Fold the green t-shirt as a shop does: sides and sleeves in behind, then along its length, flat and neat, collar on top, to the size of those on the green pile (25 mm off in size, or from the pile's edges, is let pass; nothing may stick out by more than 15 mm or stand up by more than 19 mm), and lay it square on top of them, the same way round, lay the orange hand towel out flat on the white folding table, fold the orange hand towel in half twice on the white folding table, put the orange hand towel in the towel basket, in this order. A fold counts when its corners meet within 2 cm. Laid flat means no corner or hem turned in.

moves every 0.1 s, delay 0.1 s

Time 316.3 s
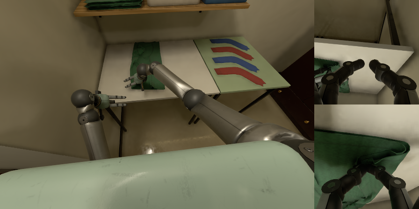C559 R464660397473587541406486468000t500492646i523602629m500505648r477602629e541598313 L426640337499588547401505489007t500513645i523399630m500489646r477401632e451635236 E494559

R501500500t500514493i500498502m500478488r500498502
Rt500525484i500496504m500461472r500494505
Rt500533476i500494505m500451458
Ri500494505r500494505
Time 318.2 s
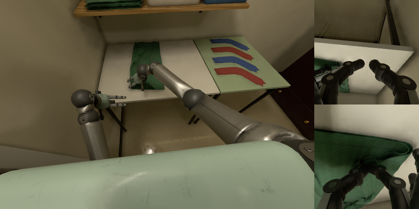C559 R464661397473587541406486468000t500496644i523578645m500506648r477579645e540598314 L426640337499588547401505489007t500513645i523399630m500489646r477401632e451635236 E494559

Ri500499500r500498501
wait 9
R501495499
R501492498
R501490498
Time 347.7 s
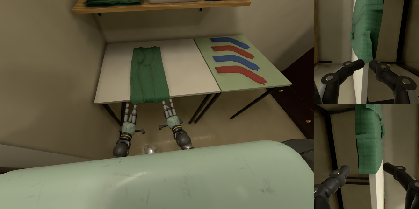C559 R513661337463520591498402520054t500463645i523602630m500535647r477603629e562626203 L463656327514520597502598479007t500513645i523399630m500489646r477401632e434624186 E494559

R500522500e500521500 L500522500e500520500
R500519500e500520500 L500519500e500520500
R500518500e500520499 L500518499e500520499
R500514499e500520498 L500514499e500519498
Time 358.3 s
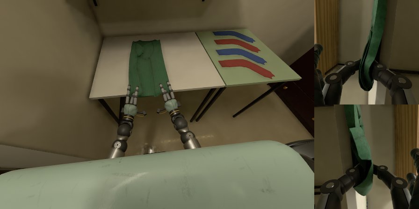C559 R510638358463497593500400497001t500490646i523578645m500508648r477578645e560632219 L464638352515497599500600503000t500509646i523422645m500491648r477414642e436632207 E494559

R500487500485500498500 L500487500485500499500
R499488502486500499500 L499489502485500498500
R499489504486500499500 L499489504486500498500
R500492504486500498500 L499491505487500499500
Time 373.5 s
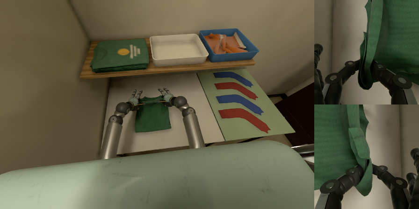C559 R511678370460572557491435575000t500489646i523578645m500507647r477578645e549635250 L465678365525571565509566425000t500509646i523422645m500491648r477413642e444635238 E494559

R499507508496500500500 L499508507496501500500
R499508508496500499500 L499508509495501499500
R499509509496499499500 L499509509495500499500
R500509509495499500500 L499509509495500499500
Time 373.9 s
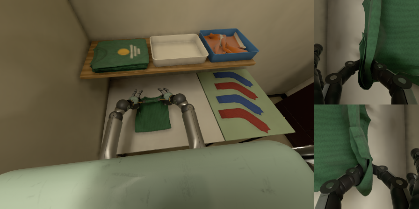C559 R510681374460574554491439578000t500489646i523578645m500507647r477578645e548635255 L464681368526574561509561422000t500509646i523422645m500491648r477413642e444635243 E494559

R500509508495500500500 L500509509495500499500
R499509509495500500500 L500509509495500499500
R499511508495500500500 L499510508495501499500
R499509509495500500500 L498510508495501499500
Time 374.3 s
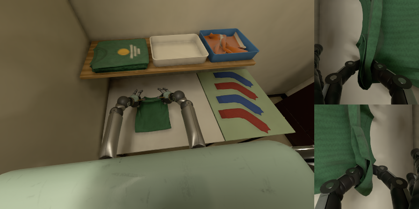C559 R510686378460579547490445583000t500489646i523578645m500507647r477577645e547633265 L464686373528579555510555417000t500509646i523422645m500491648r477413642e444633253 E494559

R499510508494500499500 L499510509495500499500
R499510508494500499500 L499510509494500500500
R500510508494500499500 L499509508494500500500
R500509508495500499500 L499509507494500499500
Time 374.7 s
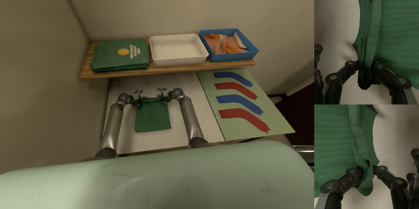C559 R510691381461582541490452587000t500489646i523578645m500507647r477577645e547631271 L464691376529582549510548413000t500509646i523422645m500491648r477413642e444631259 E494559

R500508507495500499500 L499509506495500499500
R500508506495500499500 L499508506495500500500
R499507506495500500500 L499508506495499500500
R499507505496500500500 L499507506496499500500
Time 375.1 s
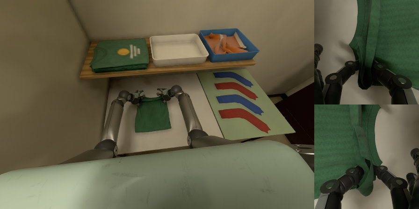C559 R509696385462586533489460591000t500489646i523578645m500507647r477577645e547626281 L463696380530586541510540409000t500509646i523422645m500491648r477413642e444627269 E494559

R499507505496500499500 L500507505496500499500
R500507504496500499500 L500506504496500499500
R500503502 L500503502
hold
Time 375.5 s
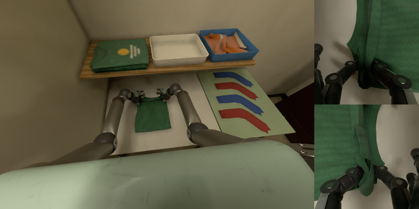C559 R509699387462588528489465593000t500489646i523578645m500507647r477577645e547624286 L463699382530588537511535407000t500509646i523422645m500491648r477413642e443624274 E494559

R500499498
hold
hold
hold
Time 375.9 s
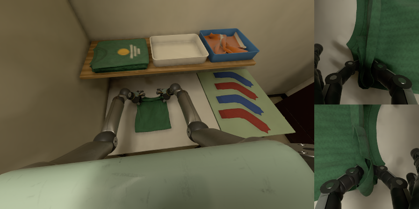C559 R509699388462588528489466593000t500489646i523578645m500507647r477577645e547623287 L463699382530588537511535407000t500509646i523422645m500491648r477413642e443624275 E494559

hold
hold
hold
hold
hold
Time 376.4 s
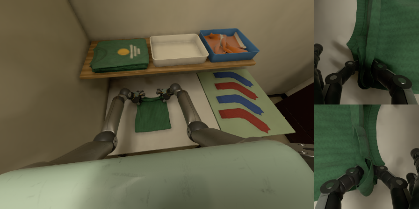C559 R509699387462588528489466593000t500489646i523578645m500507647r477577645e547623287 L463699382530588536511535407000t500509646i523422645m500491648r477413642e443623275 E494559

hold
hold
L500499499
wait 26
R500500499498500500500 L500500499498500500500
R500502500497500500500 L500502500497501500500
R500503501497500500500 L500503501497501500500
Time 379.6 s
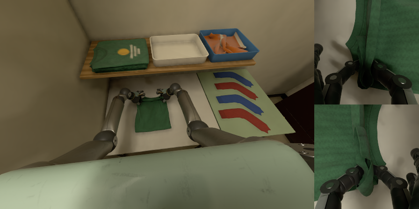C559 R509700388462589526489468594000t500489646i523578645m500507647r477577645e546622289 L463700382530589534511532406000t500509646i523422645m500491648r477413642e443622277 E494559

R501503500496500499500 L499504500496500500500
R500503500496500499500 L499504500495500500500
R500503500496500500500 L500503500496500499500
R500503499496500500500 L500503499496500499500
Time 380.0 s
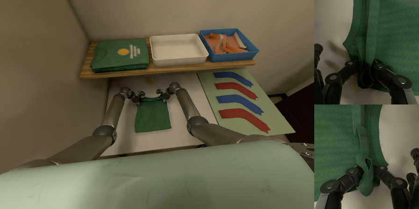C559 R509702388463591521489473596000t500489646i523578645m500507647r477577645e546619293 L463702383531591529511527404000t500509646i523422645m500491648r477413642e442619282 E494559

R500502499 L500502499497500500500
R500501499499500500500
hold
hold
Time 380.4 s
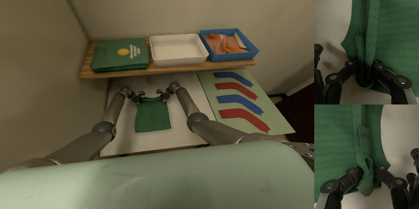C559 R509703388463591519489476596000t500489646i523578645m500507647r477577645e546617295 L463703383531591526511524404000t500509646i523422645m500491648r477413642e442617284 E494559

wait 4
L500499498
hold
hold
hold
R500498500t500532479i500502499m500456465r500502499 L500498500t500468479i500498499m500545465r500496497
R500498501t500513491i500511495m500477485r500511494 L500498501t500488490i500489494m500524484r500492494
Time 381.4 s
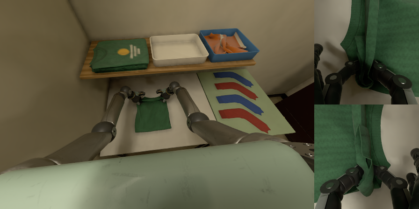C559 R509703388463591519489476596000t500489646i523578645m500507647r477578645e546617296 L463703383531591526511524404000t500509646i523422645m500491648r477413642e442617284 E494559

R500498502t500488498i500519489m500510498r500518490 L500497501t500514498i500480488m500491497r500487490
R500497502t500477499i500522485m500525499r500519488 L499498501t500525499m500476499
R500497501t500474500m500529500r500516489 L499498501t500528500i500487491m500471500
R500498501r500510492 L500497501t500520500i500491493m500478501r500494495
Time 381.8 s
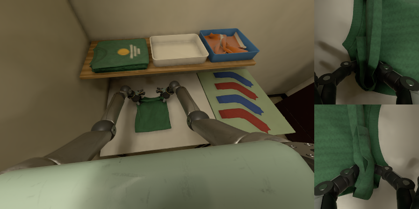C559 R509703389463591519489476596024t500478645i523597634m500519646r477595635e546616297 L463703384531591526511524404024t500522645i523405635m500480646r477406636e442616285 E494559

R500498501t500491500m500509500 L500497501t500509500m500491500
R500497501t500498500m500501500 L500498501t500503500m500499500
R500497501r500502498 L499498501r500497497
R500497501 L499498501
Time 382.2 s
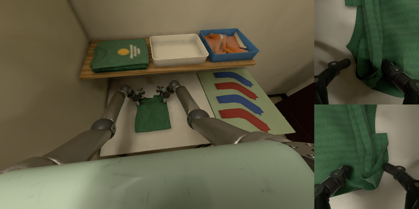C559 R509702391463591519489476596052t500464645i523602629m500534646r477601631e546615299 L463702385531591526511524404051t500535645i523397629m500466646r477405635e441615287 E494559

R500498501 L500497501t500499500
R500498501 L500497501
R500497501 L500497501r500495496
R500498500 L499498501
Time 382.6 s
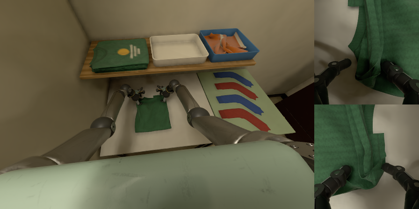C559 R509702392463591519489476596051t500465645i523602629m500534646r477601631e546614300 L463702386531591526511524404051t500535645i523397629m500466646r477406636e441613288 E494559

R500497501 L499498501
R500497501 L500498501r500496497
R500497501 L500497501r500496497
R500498501 L500497501500500500500r500496496
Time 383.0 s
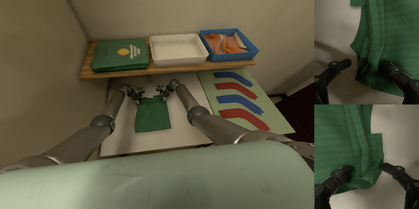C559 R509702393463591519489476596051t500465645i523602629m500534646r477601631e546613301 L462702387531591526511524404050t500535645i523397629m500466646r477402633e441612289 E494559

Lr500496497
Lr500496496
Lr500496496
Lr500498498
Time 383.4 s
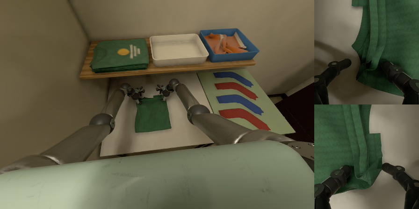C559 R509701393463591519489476596051t500465645i523602629m500534646r477601631e546612302 L462701388531591526511524403050t500535645i523397629m500466646r477399630e441611290 E494559

hold
hold
L500498498
R500498498
R500497497
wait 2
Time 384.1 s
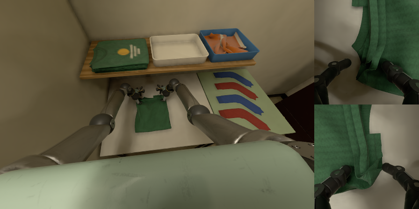C559 R509701393463591519489476596051t500465645i523602629m500534646r477601631e546612302 L462701388531591526511524403050t500535645i523397629m500466646r477397629e441611290 E494559

hold
L500498497
R500498496 L500498496 B502500500
R501498493 L501499493 B505500500
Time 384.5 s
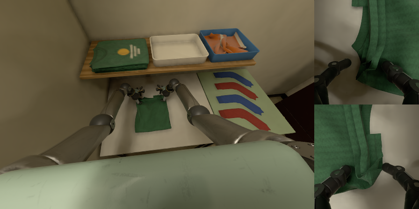C559 R509701393463591519489476596051t500465645i523602629m500534646r477601631e546613301 L462701387531591526511524404050t500535645i523397629m500466646r477397629e441612290 E494559

R501499491 L501499491 B507500500
R501499490 L501499490 B509500500
R501500488 L501499488 B511500500
R502499486 L502499486 B513500500
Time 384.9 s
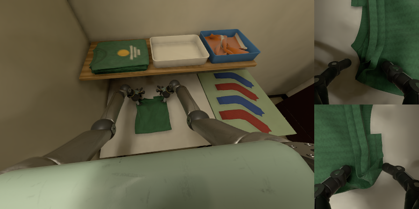C559 R509701390463591519489476596051t500465645i523602629m500533646r477601631e546616297 L463701384531591526511524404050t500535645i523397629m500466646r477397629e442615285 E494559

R502499485 L502499485 B514500500
R502499484 L502499484 B515500500
R502499484 L502499484 B515500500
R501499484 L502499484 B515500500
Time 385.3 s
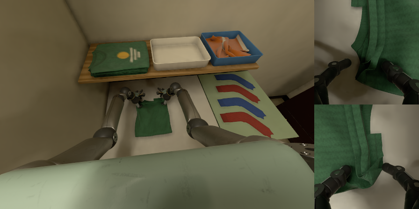C559 R510701383463591519489476596051t500465645i523602629m500533646r477601631e546621289 L463701378531591526511524404050t500535645i523397629m500466646r477397629e443621278 E494559

R501499484 L502499484 B516500500
R501499484 L501499484 B515500500
R502499486 L501499486 B514500500
R502499487 L501499487 B512500500
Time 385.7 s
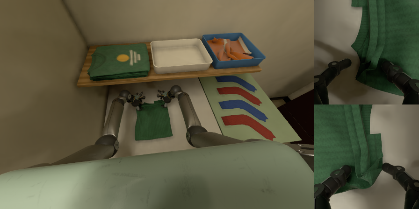C559 R511701376463591519489476596051t500465645i523602629m500533646r477601631e546626281 L464701371531591526511524404050t500535645i523397629m500466646r477397629e445626269 E494559

R501499488 L501499488 B511500500
R501499490 L501499490 B509500500
R501499492 L501499492 B507500500
R501499495 B504500500
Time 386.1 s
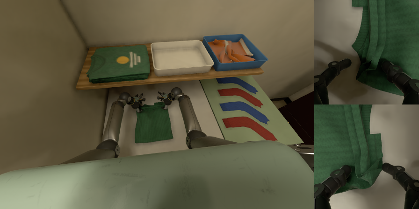C559 R511701373463591519489476596051t500465645i523602629m500533646r477601631e545628277 L465701367531591526511524404050t500535645i523397629m500466646r477397629e446628266 E494559

L500499497 B502500500
R500499498
hold
hold
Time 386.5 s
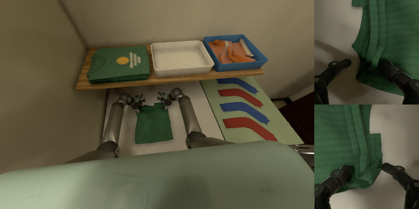C559 R511701372463591519489476596051t500465645i523602629m500533646r477601631e545628276 L465701366531591526511524404050t500535645i523397629m500466646r477397629e446628265 E494559

hold
R500500500499500500500t500503500m500498500r500502498 L500500499499500500500t500498500m500502500
R500501500497500500500t500505500m500495500 L500501499498500500500t500495500m500505500
R500501500497500499500t500505500 L500501500497500499500
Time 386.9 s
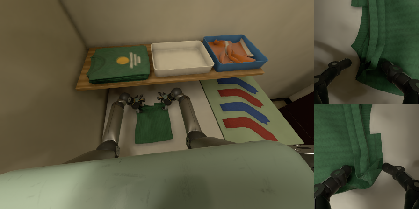C559 R511701372463591517489477597049t500466645i523602629m500533646r477601631e545628277 L465701367531592525511523403049t500534645i523397629m500467646r477397629e446628265 E494559

R500501501497500499500t500506500m500495500r500502498 L500501500496500499500t500495500m500504500
R500501501496500499500t500506500m500495500 L501501500496500500500t500495500m500504500
R500501501495500500500t500506500m500495500 L501501499496500500500t500495500m500504500
R500501501496500500500t500506499m500495500 L500501499496500499500t500495500m500504500
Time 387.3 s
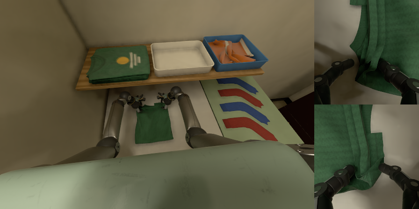C559 R511702373464593512489483598037t500472645i523602629m500527646r477600631e545626281 L465702367532593520511517402039t500529645i523397629m500472646r477397629e446626269 E494559

R500501500496500499500t500506500m500495500 L500501500496500499500t500495500m500504500
R500501500497500499500t500506500m500496500 L501501499496500500500t500495500m500504500
R500501500497500499500t500505500m500496500 L501501499497500500500t500495500m500504500
Rt500505500m500496500 L500500499t500495500m500504500
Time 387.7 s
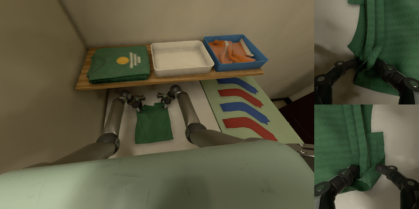C559 R511704373465593507489488599026t500478645i523602629m500522646r477600631e545624285 L465703367533593514511511401029t500523645i523397629m500477646r477397629e446624273 E494559

Rt500505500m500496500 Lt500495500m500504500
Rt500505500m500496500 Lt500495500m500504500
Rt500505500m500496500 Lt500495500m500504500
Rt500505500m500496500 Lt500495500m500504500
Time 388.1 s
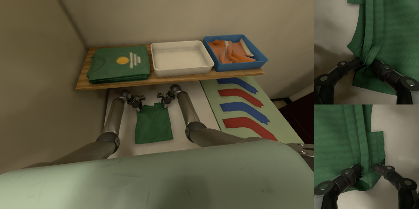C559 R511704373465594506489490599015t500484645i523602629m500517646r477600631e545623286 L465704367533593514511510401018t500517645i523397629m500482646r477397629e446624274 E494559

Rt500505500m500496500 Lt500495500m500504500
Rt500505500m500496500 Lt500495500m500504500
Rt500505500m500496500 L500499499t500495500m500504500
Rt500505500m500495500 Lt500495500m500504500
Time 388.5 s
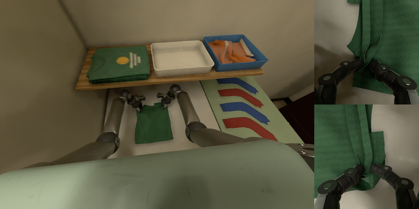C559 R511704373465594506489490599006t500489645i523602629m500512646r477600631e545623286 L465704367533593514511510401008t500512645i523397629m500486646r477397629e446624274 E494559

Rt500505500m500495500 Lt500495500m500504500
Rt500505500m500495500 Lt500495500m500504500
Rt500505500m500495500 Lt500495500m500504500
Rt500505500m500495500 Lt500495500m500505500
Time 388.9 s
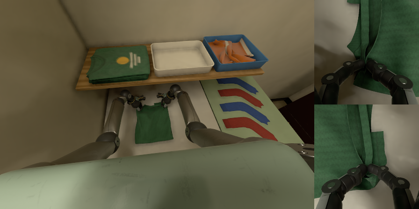C559 R511704373465594506489490599000t500493645i523602629m500508647r477600631e545623286 L465704367533593514511510401001t500508645i523397629m500489647r477397629e446624274 E494559

Rm500494499 Lt500494500
Rm500493499 Lm500507499
Rt500508496i500500501m500488495r500502498 Lt500491496m500512495r500501501
Rt500521488i500497503m500470482r500499500 Lt500478488i500503503m500532482r500506505
Rt500531479i500494505m500456466r500497503 Lt500468478i500506505m500546466
